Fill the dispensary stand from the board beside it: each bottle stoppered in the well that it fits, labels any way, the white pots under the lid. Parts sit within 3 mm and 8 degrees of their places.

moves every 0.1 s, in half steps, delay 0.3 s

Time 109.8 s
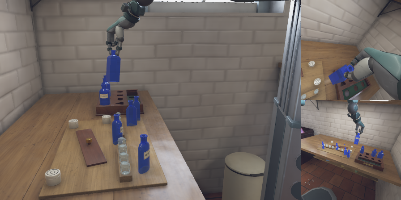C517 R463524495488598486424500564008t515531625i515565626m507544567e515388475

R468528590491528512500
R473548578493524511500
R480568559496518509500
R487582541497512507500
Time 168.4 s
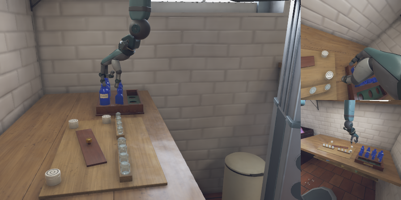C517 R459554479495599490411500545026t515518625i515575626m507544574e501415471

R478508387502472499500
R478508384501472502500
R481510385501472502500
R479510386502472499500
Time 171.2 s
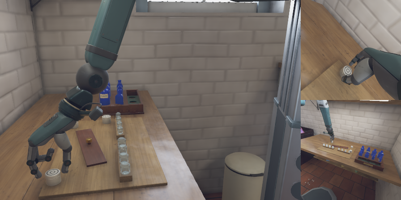C517 R441584377502600495406501465026t515518625i515575626m507544574e503453410

Rt500508500i500494500
hold
Rt500507500i500494500
Rt500506500i500494500
Rt500504499i500496499
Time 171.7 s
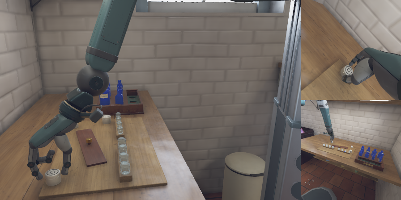C517 R441584377502600495406500465022t515522625i515573626m507544574e503454410

Rt500506498i500494498m500500497
hold
Rt501508499i501492499m500500497
Rt501508499m500500497
hold
Rm500500497
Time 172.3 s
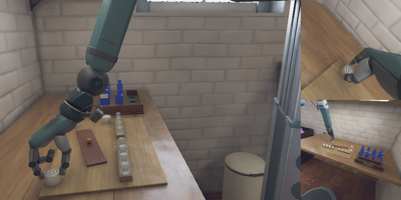C517 R441584377502600495406500465016t515525624i515569625m507544571e503454410

R500494500
R501484502m500500497
R501468509
R502448518500502500500
R505434532500504500500
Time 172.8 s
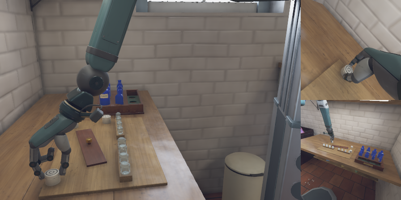C517 R441584377502600495406500465016t515526625i515569626m507544568e503454410

R510430550502508499500
R512440570501512497500
R515454585501516497500
R518470597501518497500
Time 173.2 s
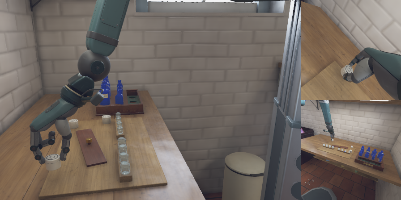C517 R441574380501600495406500467016t515526625i515569626m507544566e501441411

R518482606501518497500
R519488611501520497500
R520490612501522497500
R520494612501522497500
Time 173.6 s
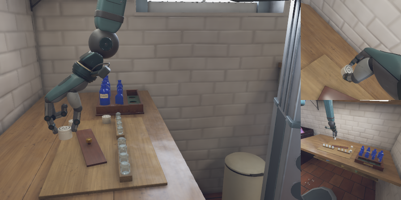C517 R445563398502600495403501477016t515526625i515569626m507544566e498427419

R520494612501522497500
R520492612501522497500
R520492612501524497500
R520492612501524497500
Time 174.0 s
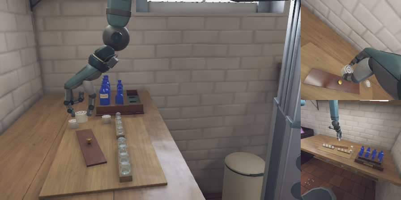C517 R449561421503600495400503493016t515526625i515569626m507544566e496422433

R520492612501524497500
R519492615501526497500
R521492614501526497500
R521492614501526497500
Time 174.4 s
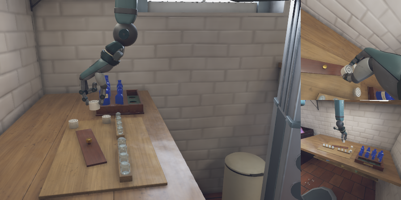C517 R453559444504600494401504511016t515526625i515569626m507544566e496419448

R520492612501526497500
R520492612499526498500
R522492613499524498500
R522492613502524499500
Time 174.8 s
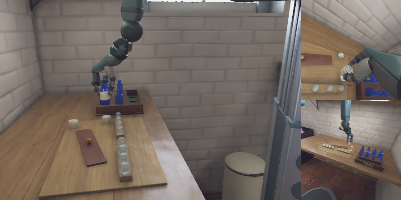C517 R457558465504600493404506528016t515526625i515569626m507544566e498417463

R522492613499524498500
R522492613499524498500
R521490614499524498500
R522492613499522498500
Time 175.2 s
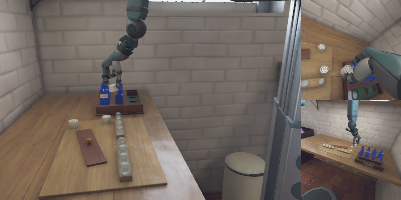C517 R462556492504600492412508548016t515526625i515569626m507544566e503415478

R524492612499522498500
R524494612499520498500
R522496613499520498500
R522504608500518500500
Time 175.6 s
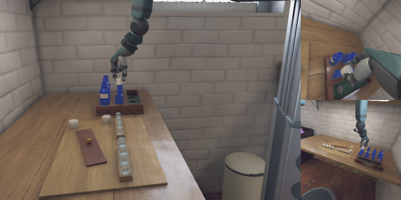C517 R465554512504599490421509561016t515526625i515569626m507544566e510415491

R522516604500516500500
R520532593499514498500
R518552578499512498500
R513564560500510500500
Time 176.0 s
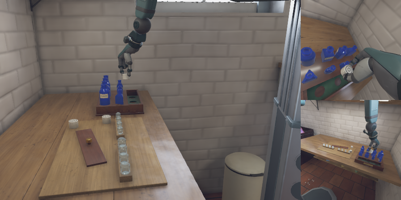C517 R470554539503599488433511573016t515526625i515569626m507544566e518419501

R511566540501506502500
R507556524
R505538511501502502500
R502522503
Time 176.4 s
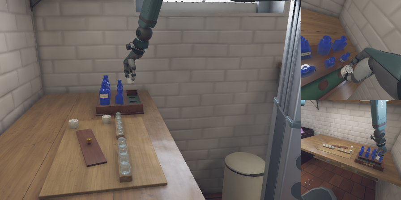C517 R474564556503599486440513579016t515526625i515569626m507544566e522433508

hold
hold
hold
hold
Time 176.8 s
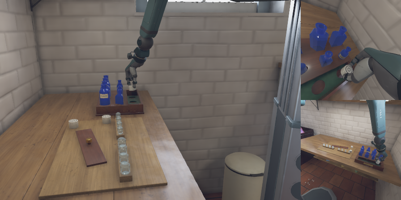C517 R475573559503599487442512581016t515526625i515569626m507544566e524443509

R500514500
R499528498
R499534498
R499530498
R499524498
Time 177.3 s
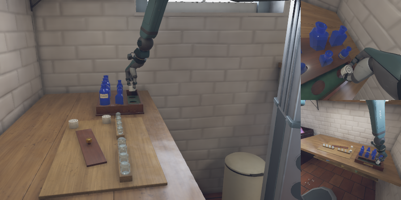C517 R475574559502599487442512581016t515526625i515569626m507544566e524445509

R500518500
R498512504
R496506505
R498504501507498503500
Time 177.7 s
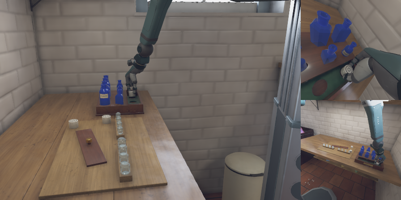C517 R474580559503599487442512581016t515526625i515569626m507544566e524452508

R502504496511498507500
R504504495513498510500
R506504494512498509500
R504502495508498505500
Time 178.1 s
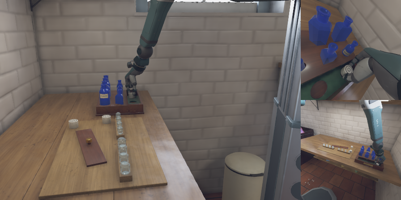C517 R474583559502599489441510580016t515525625i515569626m507544566e525454508

hold
hold
Rt500506499i501494499
R500500500t500502500i500498500
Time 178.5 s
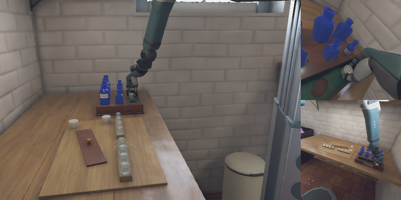C517 R475584559496600497440500580016t515525625i515569626m507544566e525454508

Rt500499500i500501500
Rt500497500i500503500
Rt500495500i500505500
R500500500
Rt500498500i500501500m500500503
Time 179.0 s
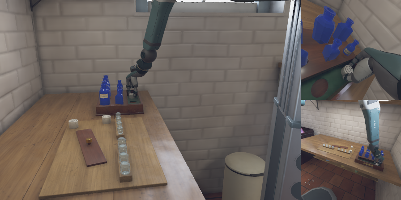C517 R475584559496600497440500580018t515524625i515570626m507544566e525454508

Rt500500499i500499499m500500505
Ri500498499m499500506
Rt500501499m499500505
Rt500501500
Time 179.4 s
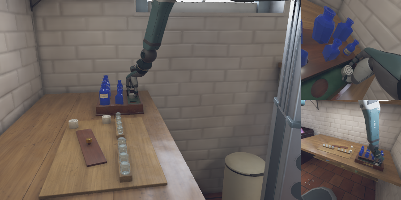C517 R475584559496600497440500580024t515520625i515574626m507544567e525454508

Rm500500502
R500498500
R500492500
R500484500
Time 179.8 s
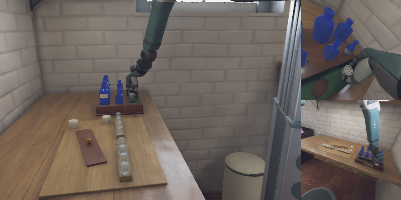C517 R475584559496600497440500580022t515521624i515573625m506543573e525454508

R500476500
R500472500
R500482500
R500494500
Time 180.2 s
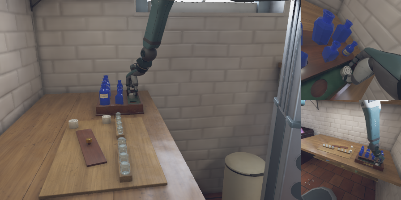C517 R475581559496600497440500580021t515522624i515572625m506543574e524452508

hold
hold
R499490498t500496500i500503500
R500476496
R498456489498500501500
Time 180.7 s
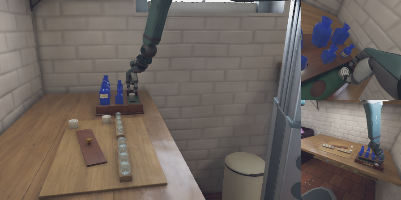C517 R475578559496600497440500580021t515522624i515572625m506543574e524448509

R496440479
R491434459497500502500
R487436437495498503500
R482452417492498502500
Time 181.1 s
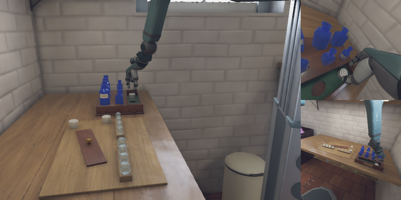C517 R474573558496600497440500580026t515518624i515575625m506544574e523442509

R478470403490498504500
R477486394490496506500
R477494390490496506500
R475496386489496505500
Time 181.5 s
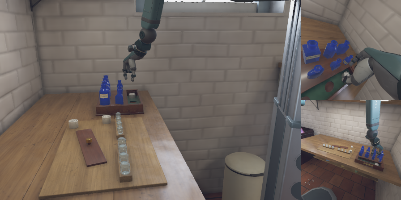C517 R472561547494600494439501579027t515518624i515575625m506544574e519426505

R475496386489494505500
R475498386489494505500
R475502386489492505500
R475508391490492506500
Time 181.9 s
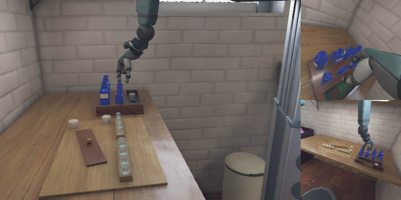C517 R467558522489598486437505577027t515518624i515575625m506544574e512420495

R477518394491492505500
R479536405490494504500
R481554420492494502500
R488562442495496503500
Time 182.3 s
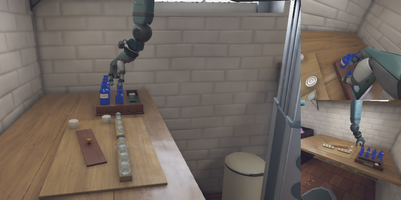C517 R462558498487597478433507573027t515518624i515575625m506544574e505419483

R492560460497498502500
R495546477498498501500
R498530489
R498514497
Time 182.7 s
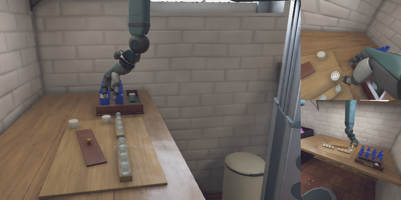C517 R459568481486595472429510570027t515518624i515575625m506544574e499429474

hold
R500500500
hold
R500502500
